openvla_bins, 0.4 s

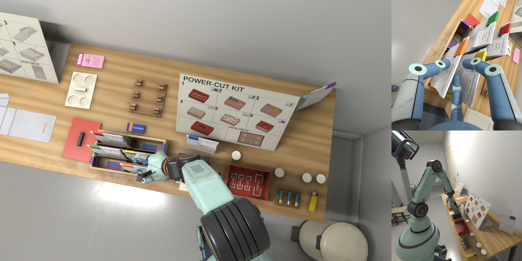R -194 122 1037, -71 5 70, 12 -98 19, 27, tips 0 -21 147, 18 11 147, -19 11 147. Base. Camera 1222, 0 -21 -98

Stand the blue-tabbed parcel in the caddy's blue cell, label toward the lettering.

130 124 109 128 128 128 76 128 121 128 133 131 128 123 130 128 128 128 128
